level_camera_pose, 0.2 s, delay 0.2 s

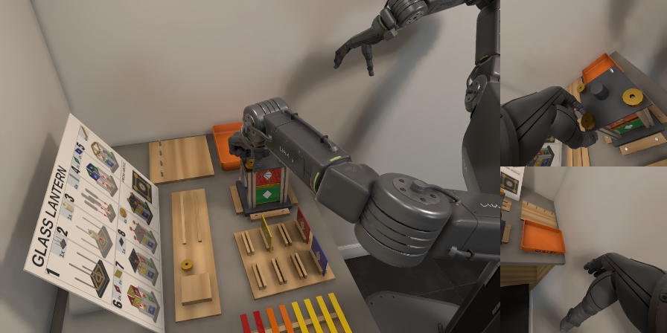R 283 444 960, 0 100 0, -85 0 53, 81, tips 13 -10 103, 18 89 104, 3 90 105, -11 90 102, -24 88 86. L -2 534 659, 0 100 0, 43 0 -90, 21, tips 13 -16 104, 13 -62 105, 5 -37 62, -8 -33 55, -18 -33 50. Base. Camera 695, -1 64 77, 100 1 0
R571611490500600500415500553081t500500500i500500500m500500500r500500500l500500500 L499633415500600500543500410021t500500500i500500500m500500500r500500500l500500500 B500500500

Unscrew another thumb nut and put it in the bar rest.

L499633415500600500543500410012t500494500i500507500r500499499
